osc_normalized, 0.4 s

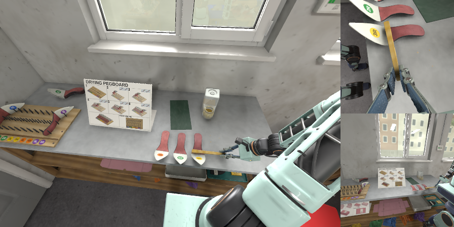R 362 -115 37, 22 47 -85, 97 -1 24, 13. Base. Head 6 49. Camera -2 143 757, 66 7 -75, 10 -99 0

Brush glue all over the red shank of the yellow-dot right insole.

[-0.010, -0.231, 0.002, -0.012, -0.002, -0.012, 0.87, 0.000, 0.000, 0.000, 0.000, 0.000]
